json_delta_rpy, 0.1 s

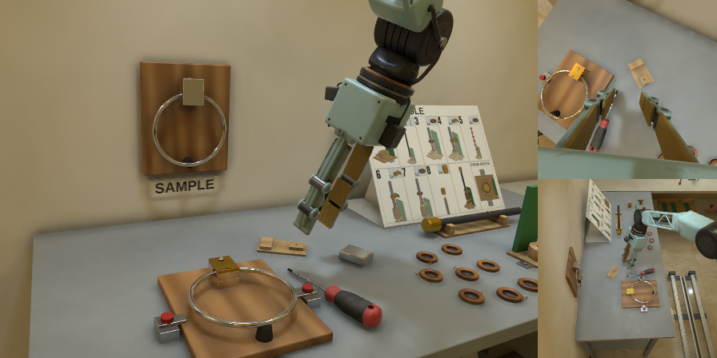R 661 -800 105, 24 24 -94, 41 -90 -12, 63. Camera 43 -387 383, 86 -43 -28, -43 -90 6

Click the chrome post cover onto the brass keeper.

{"arm": {"position": {"x": 0.8, "y": -23.7, "z": -3.0}, "rotation": {"roll": -0.2, "pitch": -3.0, "yaw": 0.6}}}
